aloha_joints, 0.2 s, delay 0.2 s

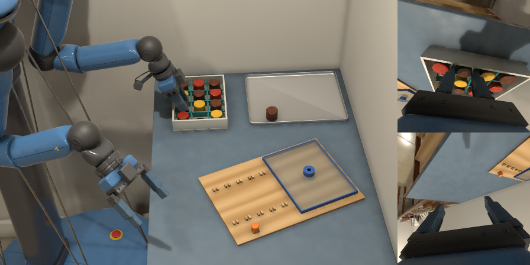R joints 5 -27 145 -12 -69 14, 405 -289 187, 72 -26 -64, 35 94 0, 94. L joints 7 -29 131 -3 -80 7, 338 257 43, 37 9 -93, -25 97 -1, 39. Torso joints 690. Base. Camera 798 -1248 1358, -20 71 -68, 97 23 -4
[0.123, -0.498, 2.286, -0.044, -1.402, 0.130, 0.42, 0.089, -0.475, 2.534, -0.215, -1.212, 0.249, 1.00, 0.690, 0.000, 0.000, 0.000]

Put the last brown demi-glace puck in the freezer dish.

[0.128, -0.472, 2.340, -0.038, -1.482, 0.113, 0.52, 0.089, -0.474, 2.534, -0.215, -1.213, 0.249, 1.00, 0.690, 0.000, 0.000, 0.000]
